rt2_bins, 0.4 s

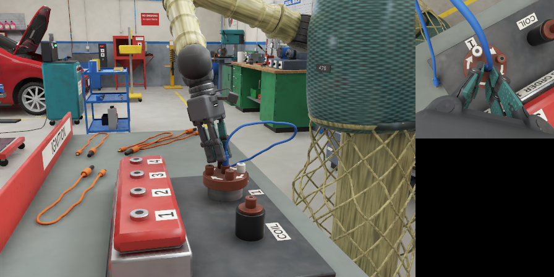R 698 135 118, -14 27 -95, 90 43 -1, 14. Base. Camera 1167 868 384, -50 -83 -25, -86 51 0

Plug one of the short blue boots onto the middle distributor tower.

0 128 128 128 128 128 128 199 128 128 128
